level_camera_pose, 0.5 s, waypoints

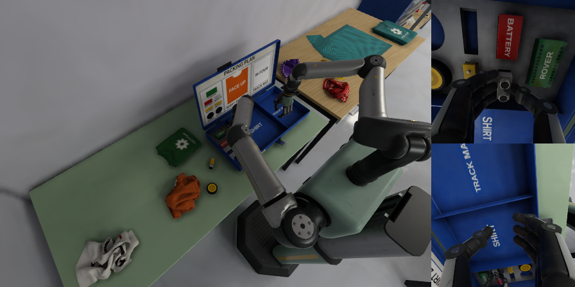R 419 903 791, 1 100 -1, 53 -1 -85, 34, tips 0 -27 145, 23 25 147, 0 25 147, -23 25 147. L 143 1006 678, 0 100 0, -66 0 75, 20, tips 0 21 145, 23 -16 146, 0 -16 146, -23 -16 146. Base. Camera 1053, 2 85 52, 100 -3 0
R605726448501600499553499415034t500500500i500500500m500500500r500500500 L536751420500600500434500575020t500500500i500500500m500500500r500500500 B500500500

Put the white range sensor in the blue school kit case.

Rm500499500r500499500 L536753420500600500434500575005t500490496i500506498m500506498r500506498
